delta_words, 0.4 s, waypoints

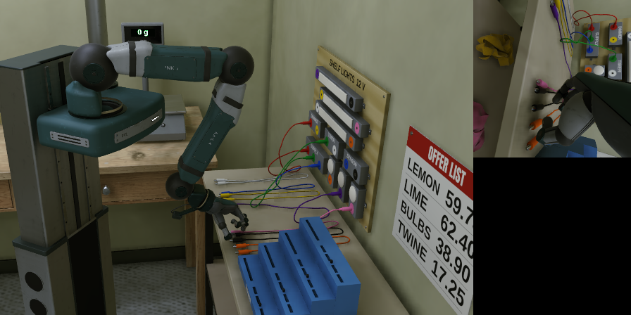R 30 829 1313, 54 74 -39, 58 0 81, 19, tips 17 23 106, 17 71 108, 7 44 74. Base. Camera 854, 1 41 91, 100 -2 0

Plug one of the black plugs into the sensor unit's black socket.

R right 2 down 22 tipaway 0 open 1t500500500i500500500m500500500 B500500500
